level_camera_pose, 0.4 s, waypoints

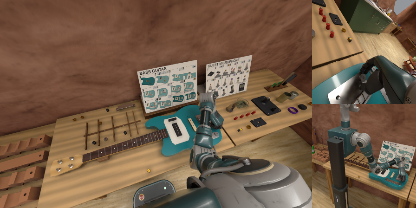R 371 697 358, -1 100 0, 75 1 -66, 30, tips 14 23 124, 24 67 125, 6 68 125, -10 41 62, -22 39 55. Base. Head -17 53. Camera 770, 0 80 60, 100 0 0
R593674339499600500575501434030t500500500i500500500m500500500r500500500l500500500 B500500500 E500500

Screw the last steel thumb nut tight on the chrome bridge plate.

R593671339499600500594501465030t501502500i500502500m500501500r500500503l500500503 E499500
